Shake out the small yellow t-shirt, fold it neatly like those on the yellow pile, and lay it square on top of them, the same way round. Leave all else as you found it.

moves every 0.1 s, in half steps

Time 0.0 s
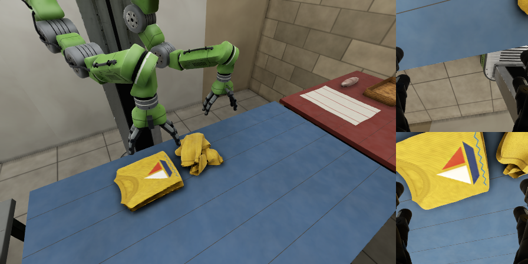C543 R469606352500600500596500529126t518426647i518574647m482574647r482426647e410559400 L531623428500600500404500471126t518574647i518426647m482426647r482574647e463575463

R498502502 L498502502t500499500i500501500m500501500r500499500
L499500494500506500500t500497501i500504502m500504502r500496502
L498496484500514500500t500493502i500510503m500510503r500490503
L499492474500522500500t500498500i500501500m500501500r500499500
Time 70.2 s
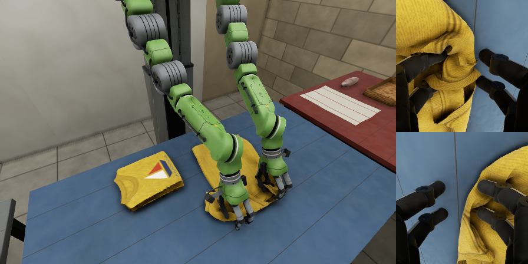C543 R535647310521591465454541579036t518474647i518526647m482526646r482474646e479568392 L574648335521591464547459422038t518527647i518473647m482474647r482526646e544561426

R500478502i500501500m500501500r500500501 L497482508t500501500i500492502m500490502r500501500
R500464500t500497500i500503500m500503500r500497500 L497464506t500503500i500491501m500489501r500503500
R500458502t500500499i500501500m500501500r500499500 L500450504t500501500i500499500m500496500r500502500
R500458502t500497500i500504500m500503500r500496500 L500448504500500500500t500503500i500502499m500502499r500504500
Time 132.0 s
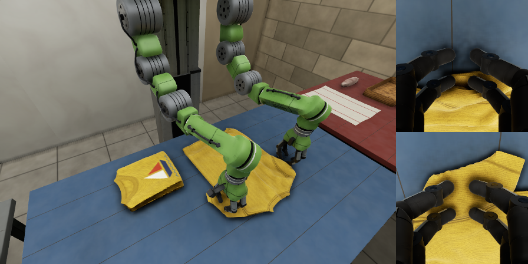C543 R531649324500600500449500586016t519484647i518516646m482516647r482484646e483592384 L601649374500600500551500414015t519516647i518484646m482484647r482516646e560595439

R498522502 L498522502
R498514502 L498512502
hold
hold
Lr500501501
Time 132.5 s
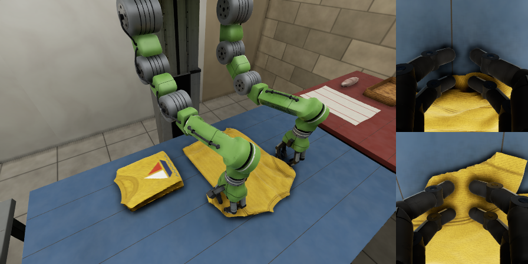C543 R531650324500600500449500586016t518485646i518516646m482516646r482484646e483592384 L601651374500600500551500414015t519516647i518484646m482485646r482515646e560596439

L500506502
L504506502500506500500m500499500
Ri500501501 L510506503502512500500
L515506506502514500500
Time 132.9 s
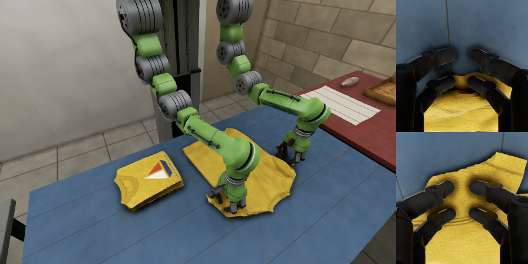C543 R531650324500600500449500586016t518485646i518516646m482516646r482484646e483592384 L603651374500600500546500411015t519516647i518484646m482484646r482515646e561595439

Rt500499500 L519506506500516500500m500498501
Ri500501502 L520506504500518500500r500503502
Rt500498501 L520506504502520498500
L522506504502520498500r500504502
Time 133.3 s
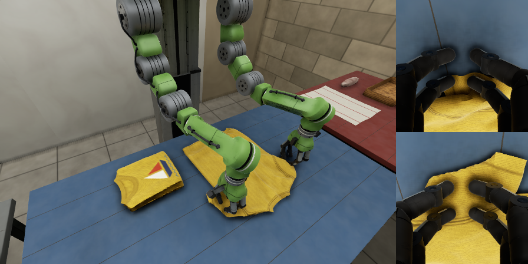C543 R531650324500600500449500586016t518484646i518515647m482516646r482484646e483592384 L607651375500600500534500406015t519516647i518484646m482484647r482514646e563595438

L522506503500520500500
L520506500500522500500
Ri500502501 L520506500502520498500r500505502
L518506500502518498500
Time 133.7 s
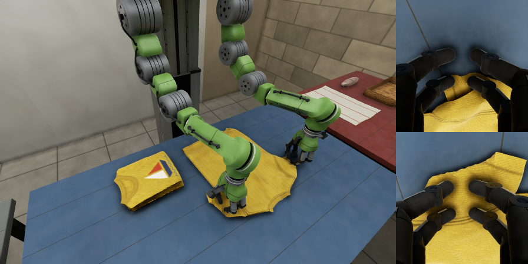C543 R531650324500600500449500586016t518484647i518515647m482516646r482484646e483592384 L611651375500600500519500402015t519516647i518484646m482484647r482515647e565594436

L516506498500518500500
R498510502 L516508498500516500500r500505501
L514508498500514498500
hold
